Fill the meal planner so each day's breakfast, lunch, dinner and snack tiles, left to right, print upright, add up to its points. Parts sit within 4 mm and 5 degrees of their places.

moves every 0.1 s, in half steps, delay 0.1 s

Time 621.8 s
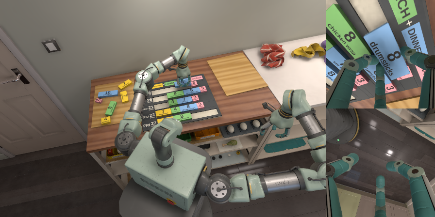C552 R608717375500600500600500510048t500446647i518511647m481510647e619680309 L507744488501600492482508598032t500548647i510494646m491494646e452690448

hold
hold
hold
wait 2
L494498499
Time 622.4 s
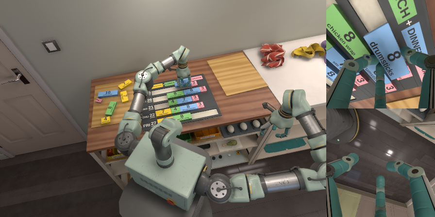C552 R608717375500600500600500510048t500446647i518511647m481510647e619680309 L507744488502600492482508598032t500548647i510494646m491494646e451690448

hold
L494498499
hold
hold
hold
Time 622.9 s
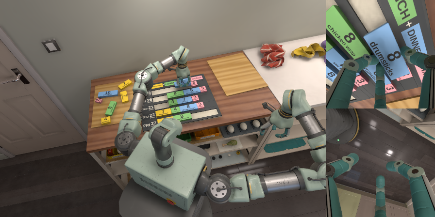C552 R608717375500600500600500510048t500446647i518511647m481510647e619680309 L507744488502600492482508598032t500548647i510494646m491494646e451691448

L500506496504496500500
L501514494508494502500
L500522496508494502500
L499520497
L497518498
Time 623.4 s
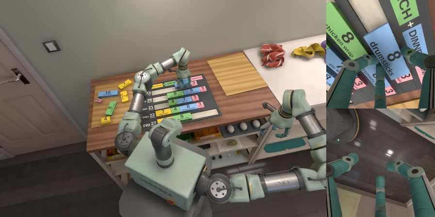C552 R608717375500600500600500510048t500446647i518511647m481510647e619680309 L507746488501600496480504598032t500548647i510494646m491494646e450692448

L497514498
L497508501
L496502502
L499500502504500500500
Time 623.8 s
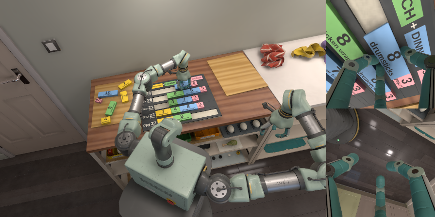C552 R608717375500600500600500510048t500446647i518511647m481510647e619680309 L507750488500600496479504598032t500548647i510494646m491494646e449694448

L499502497509500501500
L502502497509500501500t500498500i500500501m499501501
Lt500497500m498502501
L501500498503500499500t500496500i501501501m498503501
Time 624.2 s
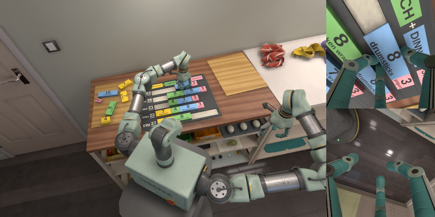C552 R608717375500600500600500510048t500446647i518511647m481510647e619680309 L507751488500600500479500598032t500548647i510494646m490493646e448695449

L499498497t500494500i500503500m499505500
Lt500492500i499505500m499507500
Lt500490499i499506498m500508498
hold
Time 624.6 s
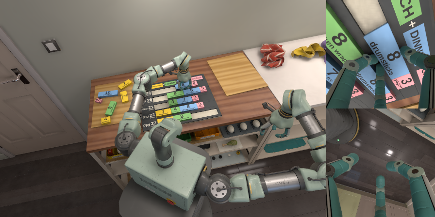C552 R608717375500600500600500510048t500446647i518511647m481510647e619680309 L508751488500600501479499598034t500549647i511493648m489493648e448695449

Lt500513499i507495500m493495500
Lt500520498i507495499m493495499
Lt500525496
Lt500505499i505497500m495496500
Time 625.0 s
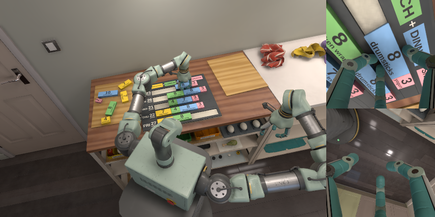C552 R608717375500600500600500510048t500446647i518511647m481510647e619680309 L508751488500600501479499598045t500558647i514491647m485491647e448695449

L497498498t500491501i502499500m498499500
Lt500486502i500500501m500501500
Lt500491501m501502500
Lt500495500
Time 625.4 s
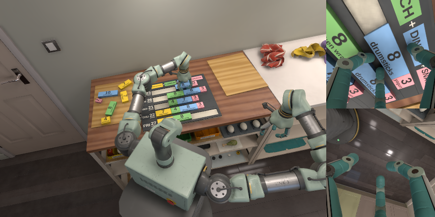C552 R608717375500600500600500510048t500446647i518511647m481510647e619680309 L508751488500600501479499598052t500560646i518489647m482488647e448695449

Li500501500
hold
hold
L497490498m499500500
L497482498
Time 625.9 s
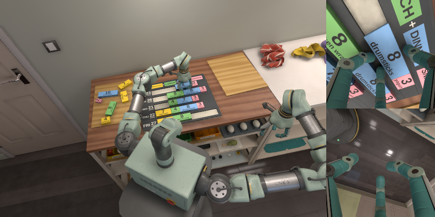C552 R608717375500600500600500510048t500446647i518511647m481510647e619680309 L508751488500600501479499598048t500555646i517490647m483490647e448695449

L494472499
L487468499
L468466502500496500500
L445470506500492500500
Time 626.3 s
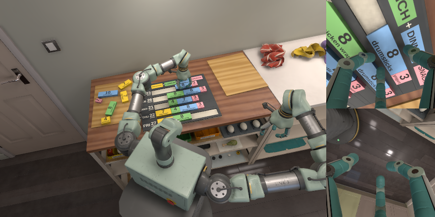C552 R608717375500600500600500510048t500446647i518511647m481510647e619680309 L507746488500600501479499598048t500555646i517490647m482490647e447692449

L415474511500488500500i501500499
L392482516500486500500
L376488518500482500500
L370494516498482499500
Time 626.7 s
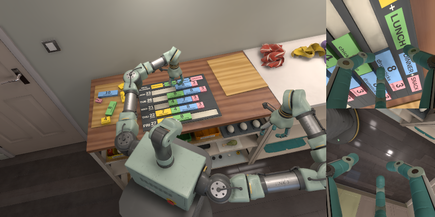C552 R608717375500600500600500510048t500446647i518511647m481510647e619680309 L491742490500600502471498596048t500555646i518490646m482490647e435689449

L370496516497482501500
L369496518497482501500
L371496519500482500500
L369498518500482500500
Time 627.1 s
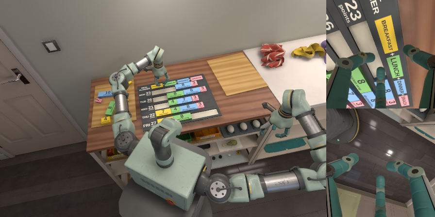C552 R607717375500600500600500510048t500446647i518511647m481510647e619680309 L466741494500600500460500592049t500555646i518490646m482490647e416689447

L370498516500482500500
L370498516500482500500
L372500517500482500500
L372504517499482502500
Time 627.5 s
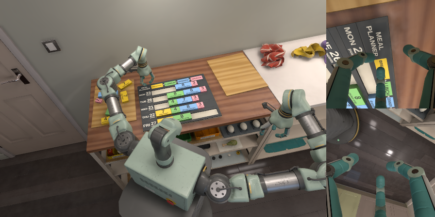C552 R607717375500600500600500510048t500446647i518511647m481510647e619680309 L442742498501600500449500586049t500555646i518490646m482490647e400690442

L372508517499482502500
L375510517500482500500
L386512514500484500500
L404510511500486500500
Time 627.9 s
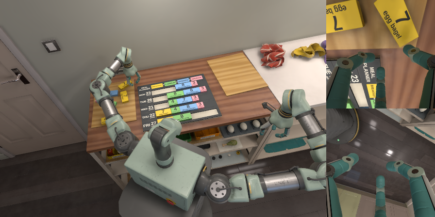C552 R607717375500600500600500510048t500446647i518511647m481510647e619680309 L418744501501600500439501579049t500555646i518490646m482490647e390691437

L432508507500490500500
L457506504502492501500
L480502502
hold
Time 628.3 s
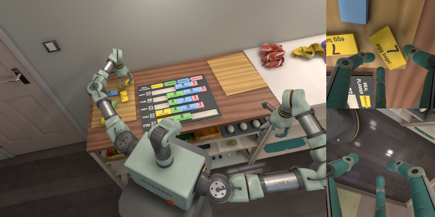C552 R607717375500600500600500510048t500446647i518511647m481510647e619680309 L405746503501600500434500575049t500555646i518490646m482490647e386693435

hold
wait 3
L505496496
hold
hold
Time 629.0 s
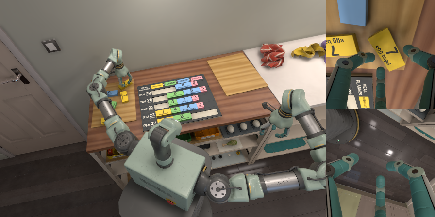C552 R607717375500600500600500510048t500446647i518511647m481510647e619680309 L405746503500600500434500575049t500555646i518490646m482490647e386693435

hold
L501504498
L501514498
L501522498
L499522497500502500500
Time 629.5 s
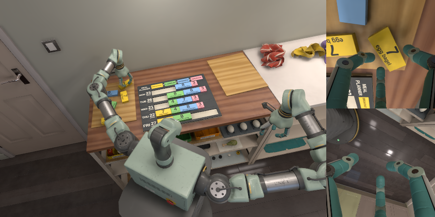C552 R607717375500600500600500510048t500446647i518511647m481510647e619680309 L405747503500600500434500575049t500555646i518490646m482490647e386693435

L499516497
L499510497
L499504497
hold
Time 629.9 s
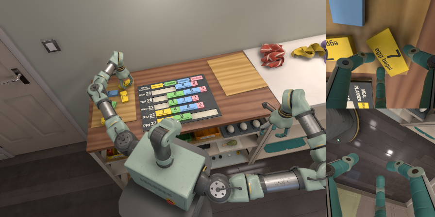C552 R607717375500600500600500510048t500446647i518511647m481510647e619680309 L405751504500600500435500576049t500555646i518490646m482490647e386695435

hold
hold
Lt500492501i493504501m508505500
hold
Li493504500
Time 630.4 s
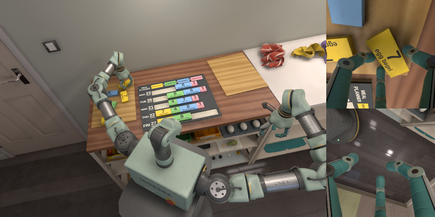C552 R607717375500600500600500510048t500446647i518511647m481510647e619680309 L405751503500600500435500576042t500551647i516491647m484491647e386695435

Lt500496500i495503499m505503499
Lt500494499i493504498m507504498
Lt500492498i491505497m509506496
Lt500490498i491506496m509507495
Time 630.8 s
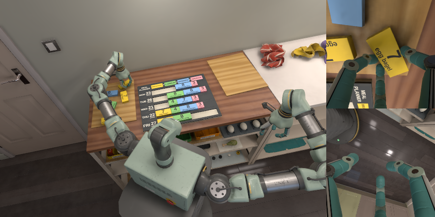C552 R607717375500600500600500510048t500446647i518511647m481510647e619680309 L405751503500600500435500576034t500549647i511493647m489492648e386695435

Lt500489497i492507495m508508494
Lt500487498i495507495m505508495
hold
hold
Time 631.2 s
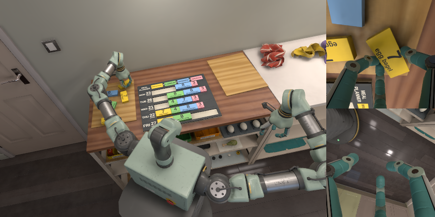C552 R607717375500600500600500510048t500446647i518511647m481510647e619680309 L405751503500600500435500576030t500549646i508494646m492494646e386695435

L502488497
L502478497
L503466495
L507460493500502500500
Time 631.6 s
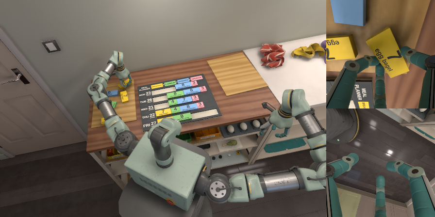C552 R607717375500600500600500510048t500446647i518511647m481510647e619680309 L406749503500600500435500576030t500548646i508494646m492494646e386695435

L525458482498506499500
L547462470498512499500
L573470451498518499500
L594478436497524498500
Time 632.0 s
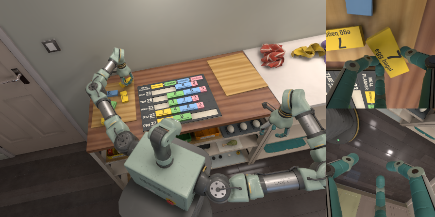C552 R607717375500600500600500510048t500446647i518511647m481510647e619680309 L411743500501600499439501579030t500548646i508494646m492494646e386692435

L611486427497528498500
L620490423495530497500
L622496420495530497500
L622500420495530497500
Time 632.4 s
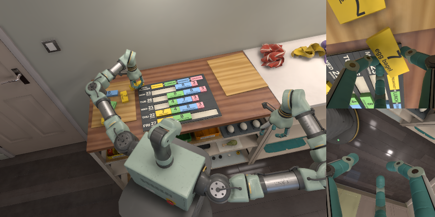C552 R607717375500600500600500510048t500446647i518511647m481510647e619680309 L432741486501600497454503589030t500548646i508494646m492494646e386691434

L622504420495530497500
L618506422495530497500
L607510429497526498500
L591508441497522498500
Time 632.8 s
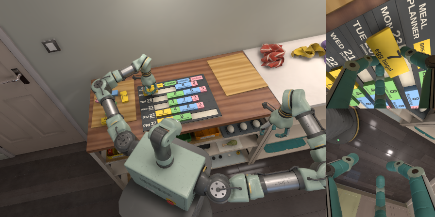C552 R607717375500600500600500510048t500446647i518511647m481510647e619680309 L455742472502600494472507596030t500548646i508494646m492494646e393692439

L564506457497516498500
L538502472497512498500
L517502484
L506500494
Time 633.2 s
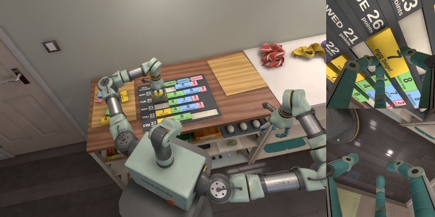C552 R608717375500600500600500510048t500446647i518511647m481510647e619680309 L467743464501600492482509598030t500548646i508494646m492494646e400693442

hold
hold
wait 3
L496498500
hold
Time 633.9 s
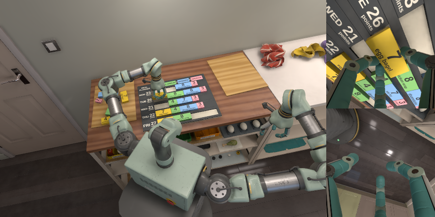C552 R607717375500600500600500510048t500446647i518511647m481510647e619680309 L467744464502600491483509598030t500548646i508494646m492494646e401693443

L496498500
hold
hold
hold
L500504496504498500500
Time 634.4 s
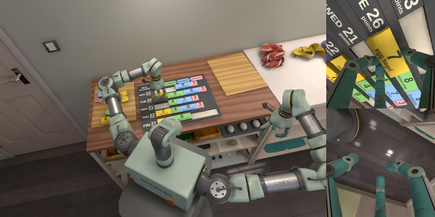C552 R607717375500600500600500510048t500446647i518511647m481510647e619680309 L467744464502600491483509598030t500548646i508494646m492494646e401693443

L503510495507496500500
L500516496507498500500
L501514498
L503510499
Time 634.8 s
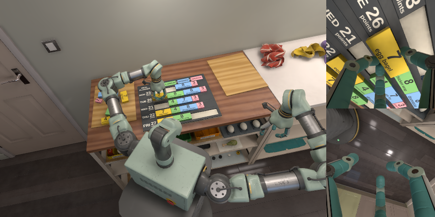C552 R607717375500600500600500510048t500446647i518511647m481510647e619680309 L467746464502600495481506598030t500548646i508494646m492494646e400694442

L506506499
L506504499
L503504499
L499506497
